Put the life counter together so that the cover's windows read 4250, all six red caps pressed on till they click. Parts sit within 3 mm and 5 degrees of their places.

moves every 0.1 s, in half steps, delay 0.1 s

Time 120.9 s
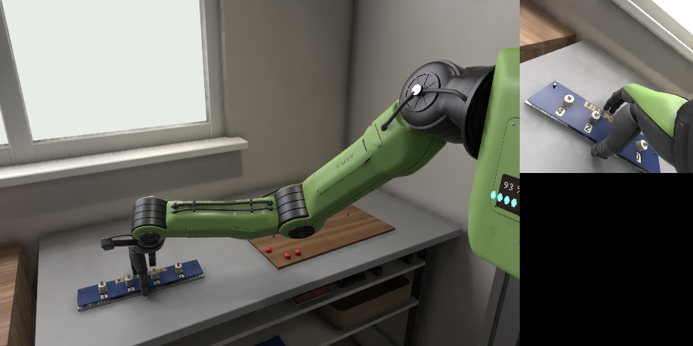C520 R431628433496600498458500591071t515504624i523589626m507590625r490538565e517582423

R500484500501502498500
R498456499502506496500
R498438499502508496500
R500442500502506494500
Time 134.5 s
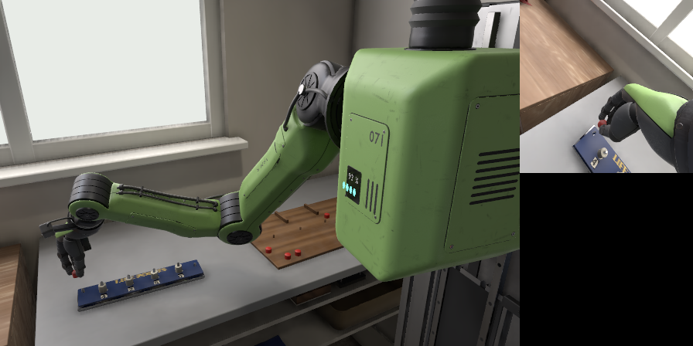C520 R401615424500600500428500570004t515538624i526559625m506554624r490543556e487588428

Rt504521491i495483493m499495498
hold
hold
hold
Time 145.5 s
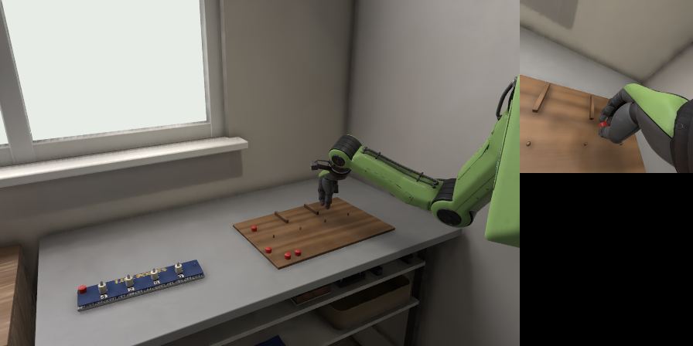C520 R548617513500600500492500600007t515535624i524556625m506558625r490540561e611590449

R475490487500488500500
R485502494t502518493i497490496m500491496r500501498
Rt502519493r500501498
Ri497489496
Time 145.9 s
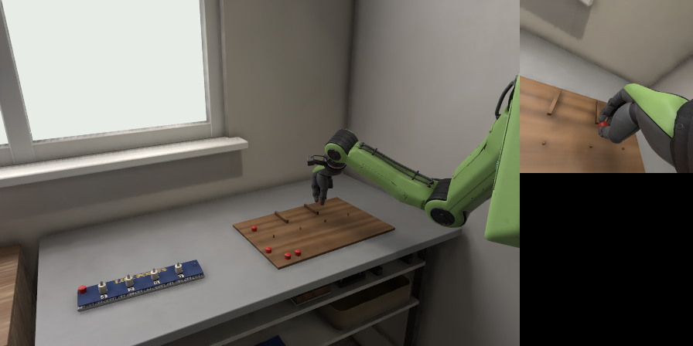C520 R544615511500600500486500599007t515535624i524556625m506558625r490541557e607590449

Rr500501499
Rt502520492i498488495m499490495r500501499
Rt502521492 B502500506
B504500516
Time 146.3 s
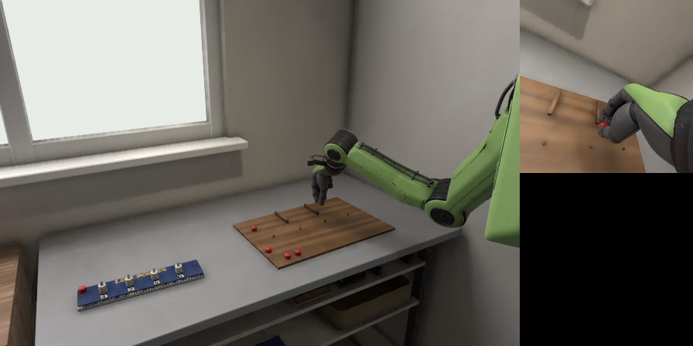C520 R543615511500600500486500599006t515535624i524555625m506558625r490543556e607590449

Ri497488495m499489495 B507500529
R496500498t503522491 B511500540
B514501550
Rt503523491i497488495 B516501558
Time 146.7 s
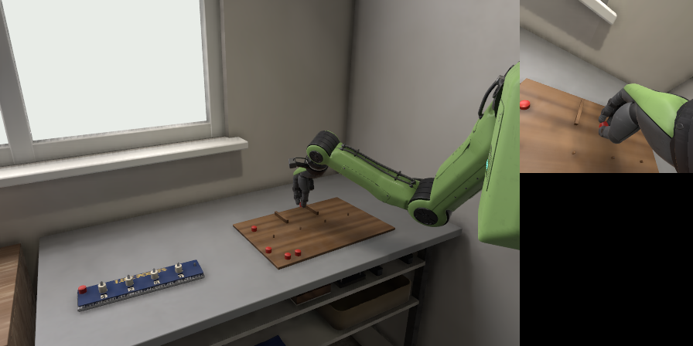C520 R526615506499600500477500597006t515535624i524555625m505557625r490543556e597590450

R498500499 B518501565
R498500499500498500500 B519501571
B520501577
B521502580
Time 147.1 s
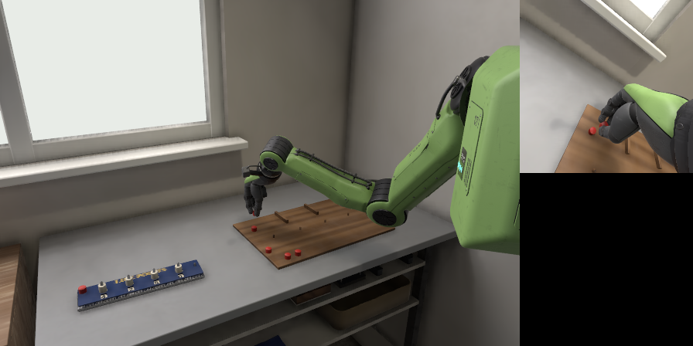C520 R485615488500600500455500589005t515536624i525555625m505557625r490543556e565590449

Rt503522491i496487494m500489494 B522502580
B521502578
R501498498 B520502574
R501498498500500500500 B519501570
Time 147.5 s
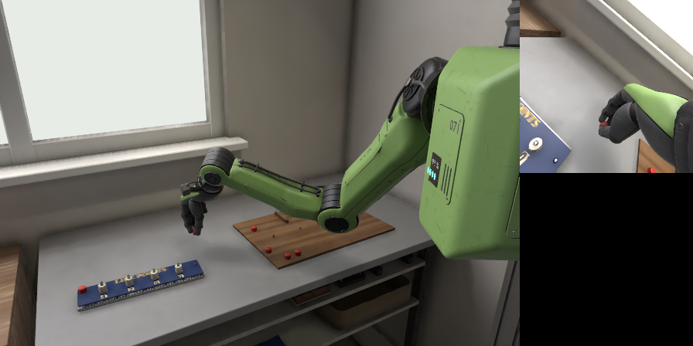C520 R449615460500600500435500576006t515535624i523555625m505557624r490543556e536590441

B518501564
R500500500 B515501557
B512501549
R504498502 B510501538
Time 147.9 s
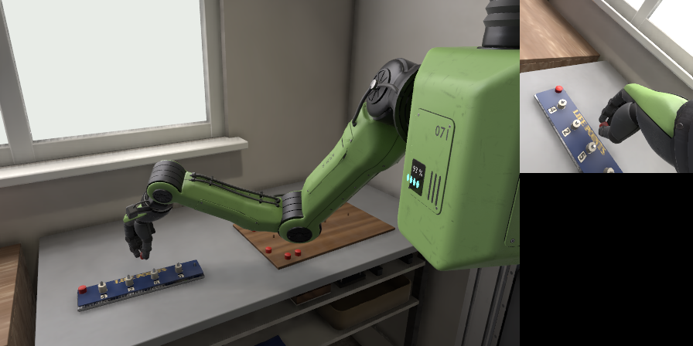C520 R427615435500600500423500564006t515535624i523555625m505557624r490543556e516590431

B507501526
B504500514
R501500503
hold
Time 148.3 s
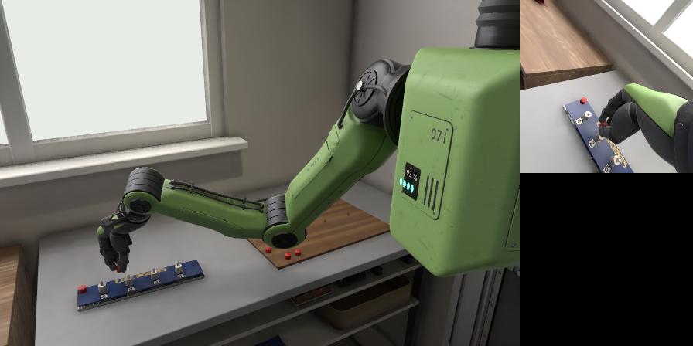C520 R421615427500600500420500560006t515535624i523555625m505557624r490543556e510590428

hold
hold
hold
R500500500500500500500
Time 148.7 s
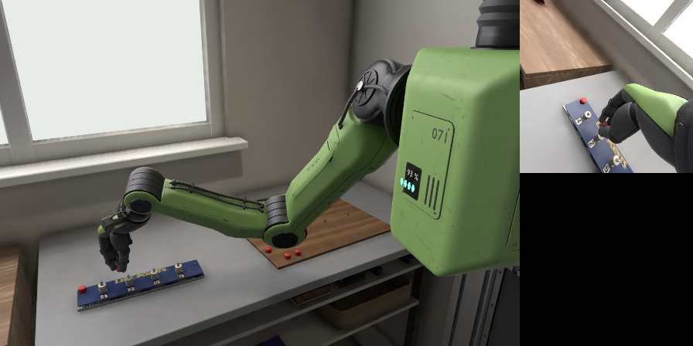C520 R422615427500600500420500560006t515535624i523555625m505557624r490543556e510590428

hold
hold
Rt502522491i497485493m501490495
hold
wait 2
